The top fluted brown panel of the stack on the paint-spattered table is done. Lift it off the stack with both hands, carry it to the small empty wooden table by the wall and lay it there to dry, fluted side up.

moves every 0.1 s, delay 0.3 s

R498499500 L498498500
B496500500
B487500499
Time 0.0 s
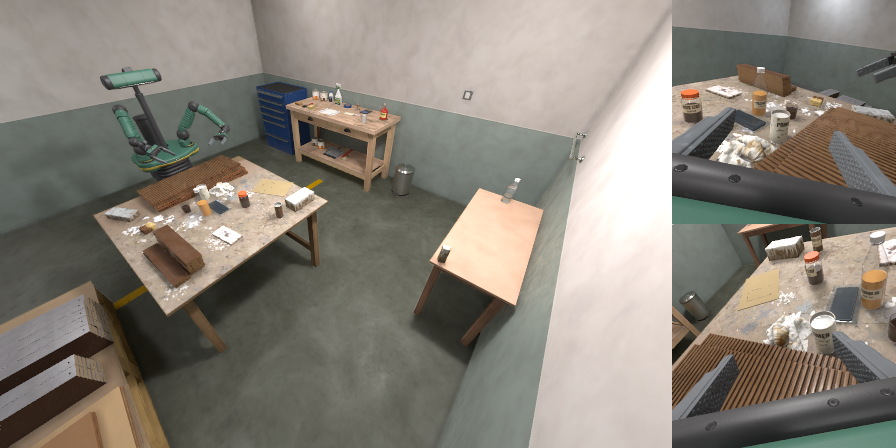C542 R161731713587550496488512401110e064653769 L224733790493517402401512509110e171669851

B475499497
B463499495
B453499495
B445498494
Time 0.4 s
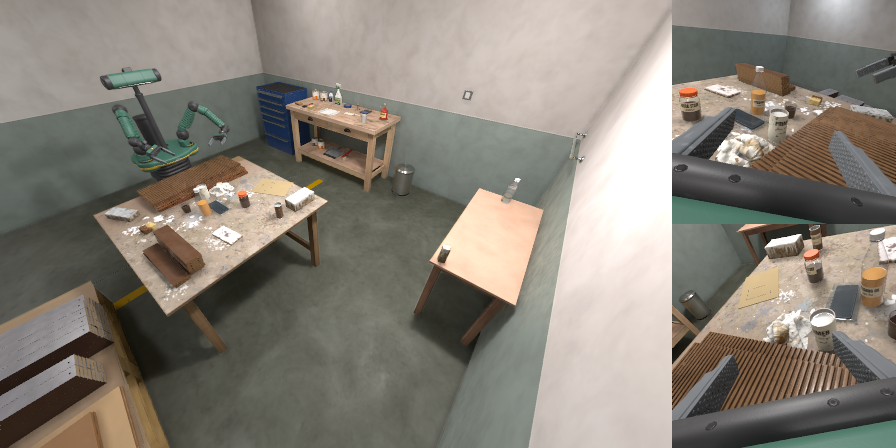C542 R157732715586550496488512401110e059653772 L221734791492517402401511510110e167668854

L498498501 B440498493
B437498493
B437499493
B440499494
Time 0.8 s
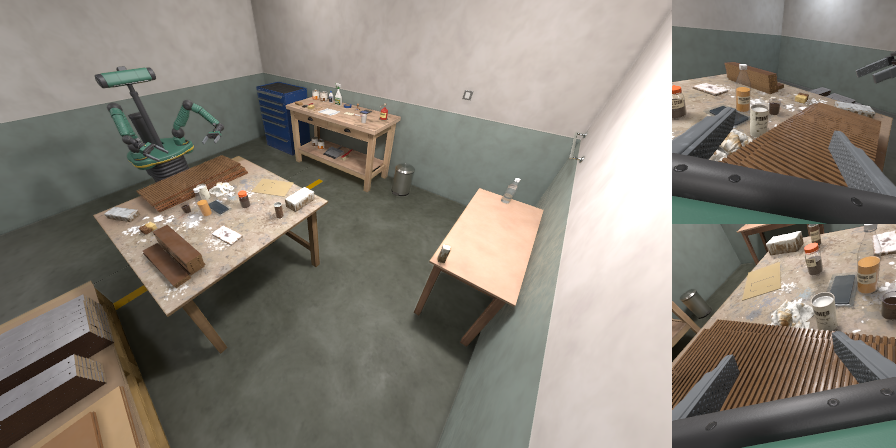C542 R135731727586550494486512402110e039653785 L199733802491517402401511511110e148668865

B446499494
R501499499 B454498495
B464499496
L501500497 B476499497
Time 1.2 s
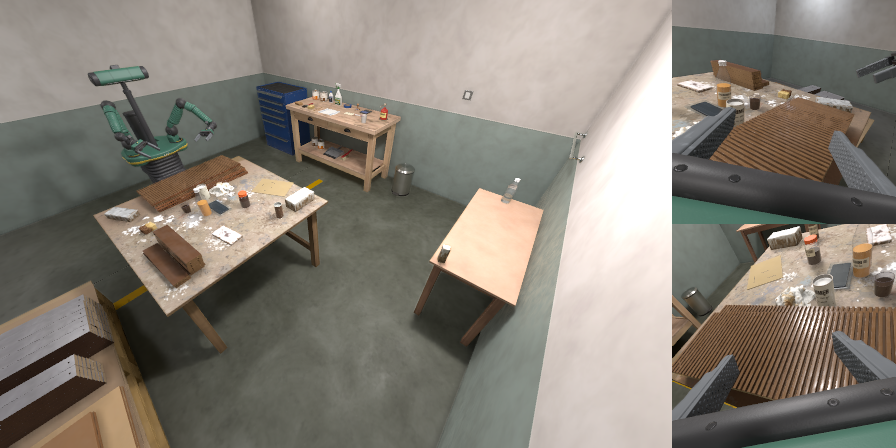C542 R110731740586550492484512402110e016653800 L177733814489517402402512513110e127669878

B489500499
hold
hold
hold
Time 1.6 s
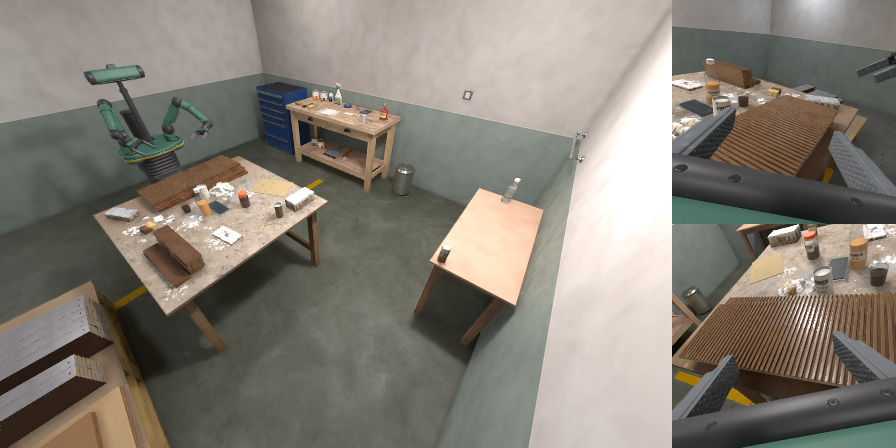C542 R100730746586550491483512402110e007653806 L166732819488516402402512514110e118669883

hold
hold
hold
hold
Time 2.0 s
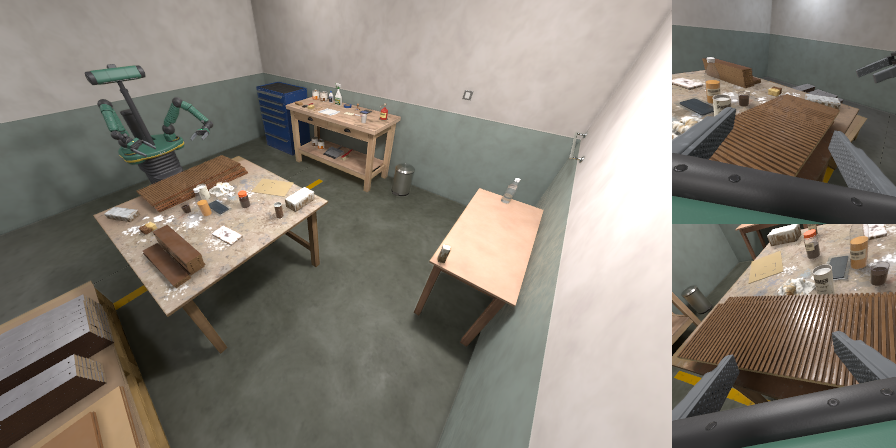C542 R101731746586550492483512402110e007653806 L168733819488517402402511514110e118669883

hold
hold
hold
R500504498502499500460 L497500500499499502460
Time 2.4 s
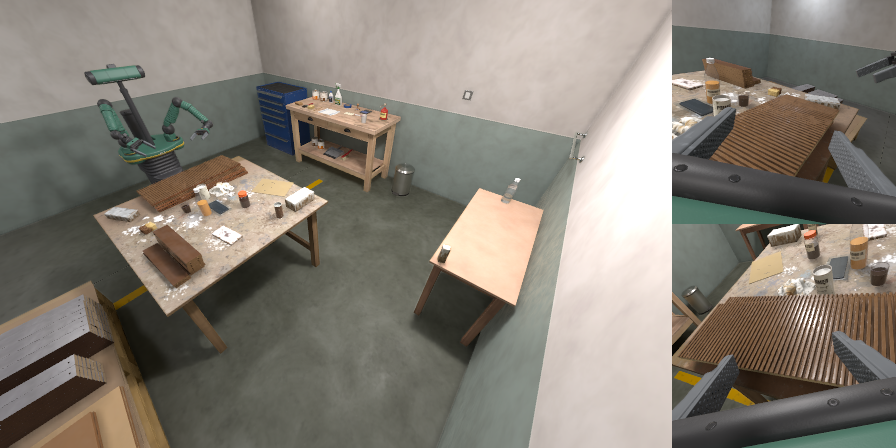C542 R101731746586550491483512402110e007653806 L168733819488517402402511514110e118669883

R502511495505499500460 L497503499497497504460
R504520490509499499460 L497508498496495508460
R505528488513499498460 L496511497494494511460
R504534488516499496460 L494514498493493513460
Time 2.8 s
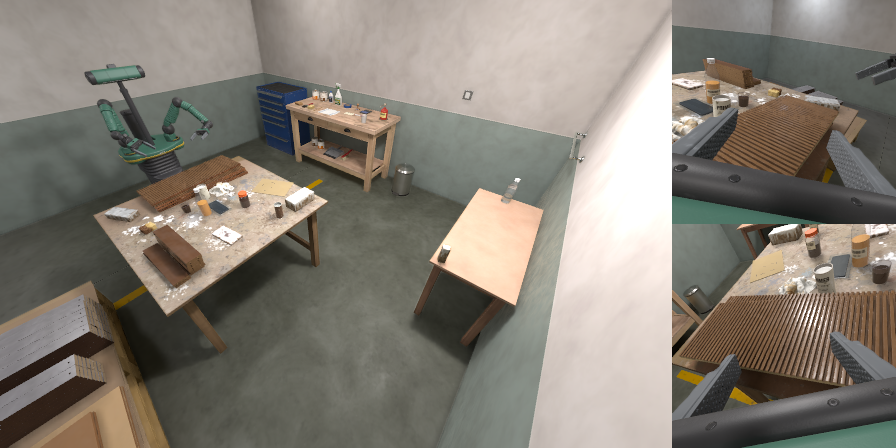C542 R102733745586550494484515402091e009653802 L167734819489514402401509512091e119669883

R501536490517500495500 L493516498492492514500
R499535492516502494500 L493517498492491515500
R497532494516503493500 L493517499492491515500
R496529496516504492500 L493517500492492515500
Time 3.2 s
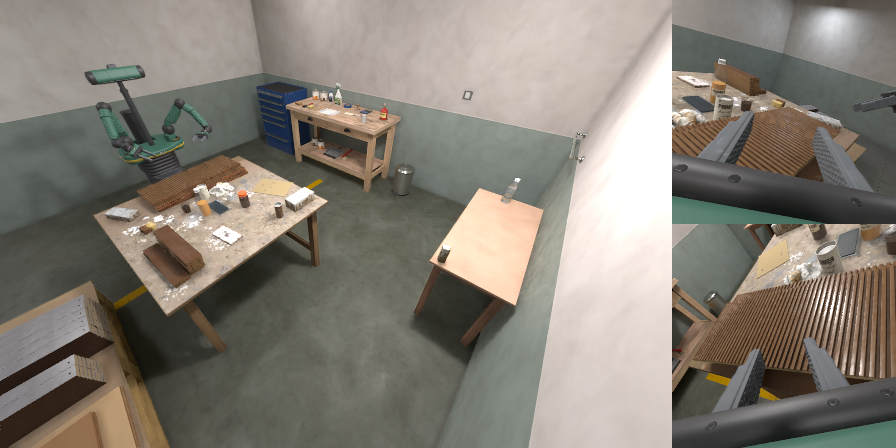C542 R104747740588547506487537408036e022655780 L166740818498503400400491502070e123673886

R496528498515505492500 L494518500492492516500
R496525499514506491500 L494518500492492516500
R495523500514506491500 L494518500492492515500
R494521500514507491500 L494518500492492515500
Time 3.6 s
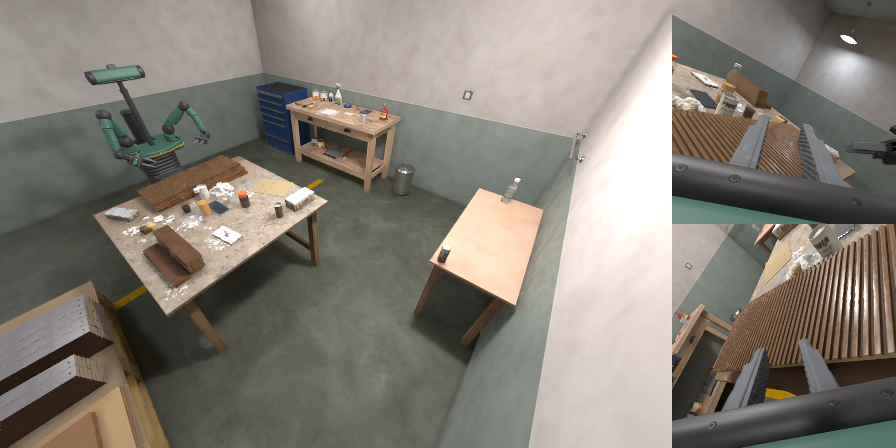C542 R103761738593535511487559420036e031665759 L164748817512492401406468492036e129680889

R495519500513508491500 L494518500492492516500
R496516501513509491500 L495518500492492516500
R496515501513510492500 L495517500492491515500
R496513501512510492500 L495518500492491515500
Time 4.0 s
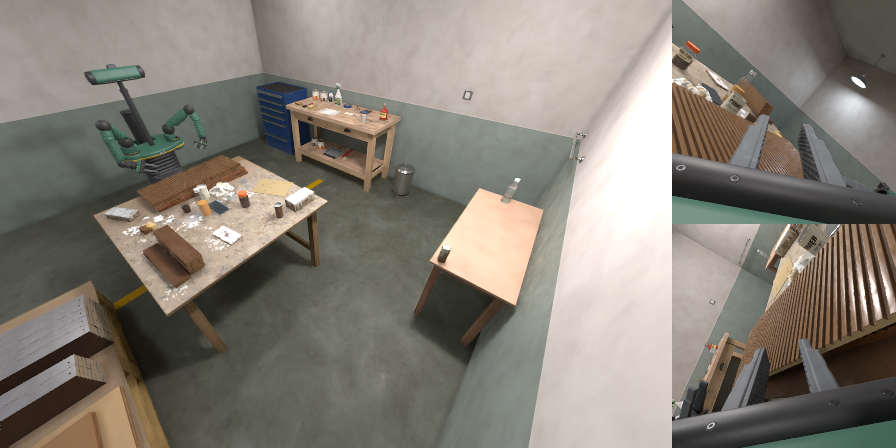C542 R102771738598521507489575435036e034679742 L162757817526484405417446486036e136690892

R496512500511511491500 L495518500492491515500
R497511499511511492500 L495518500493492515500
R497510499511512492500 L496519500493492516500
R497509499511512492500 L496518499493491516500
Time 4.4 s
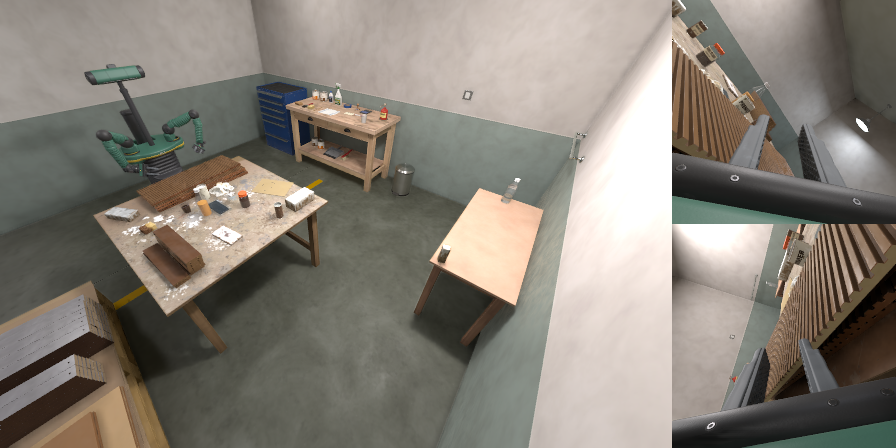C542 R100777738599508494490587452036e034694731 L160765817543480412433427484036e142703895

R497509499511512493500 L496519499493491515500e507533501
R497509497510513494500e489535488 L496519499493491515500e505534504
R497508497510513494500e481537488 L496519499493491516500e501537514
R497507497510513494500e476538489 L497518499493491516500e498535515
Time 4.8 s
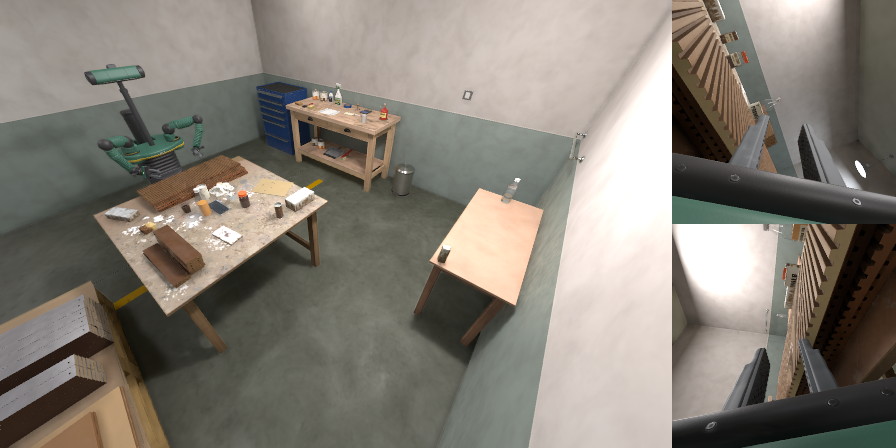C542 R100782737597500478493595469036e032709724 L159774816558483420454412486036e145716896

R496507497510513494500e475540492 L497518499493491515500
R497508496510513495500e477537494 L497518498494492515500
R497507495509513496500e478537498 L497516497494492514500
R498506495508511497500e477533500 L498513498495493512500
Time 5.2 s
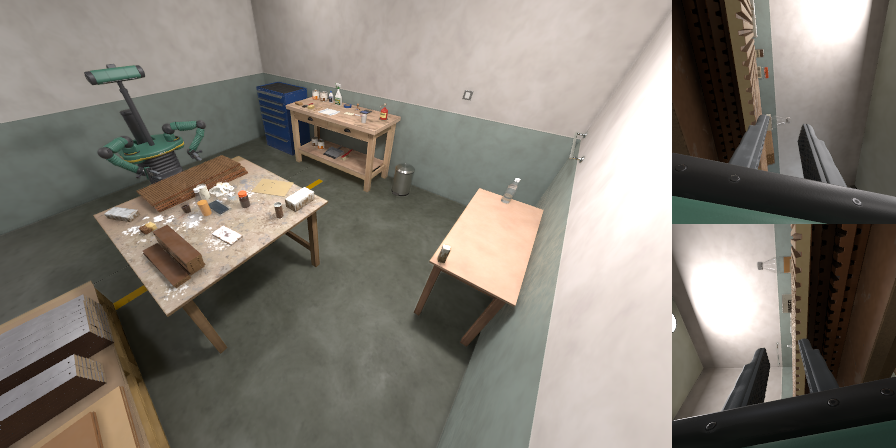C542 R099786736591497458496599484036e023726719 L158782816571489431477403491036e145732901

R497505496507509498500e479528502 L498510498496494510500e495522507
R498503498505506498500e484521503 L499507499497496507500e494519511
R498502500503504499500e488515502 L499503500497498504500e494513510
R499501500 L499501500499499502500
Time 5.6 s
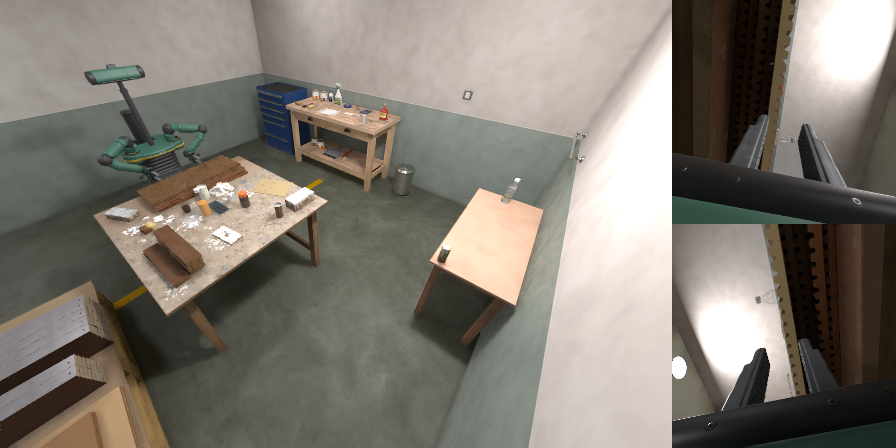C542 R098789734582499443499600497036e014740719 L157789814579498439496400498036e144742902

L499499500500500501500
hold
L500499501
hold
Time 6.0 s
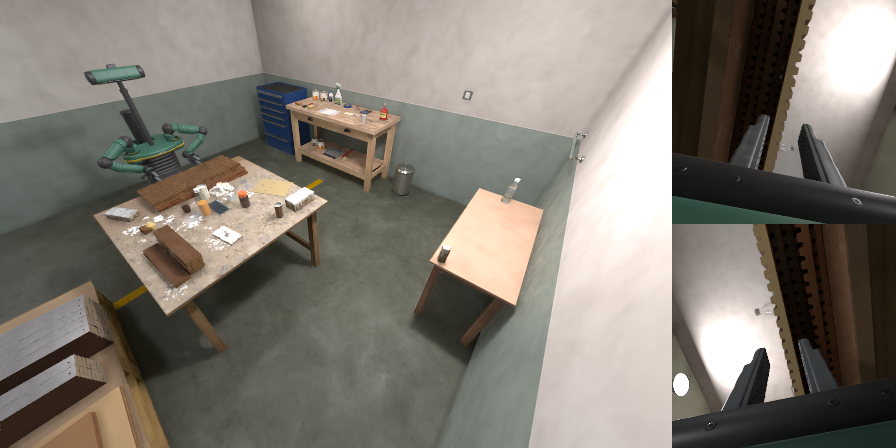C542 R098790733580500440500600500036e011744720 L157790814581500441500400500036e142746904

hold
R499497501 L499498501
L499497501
hold
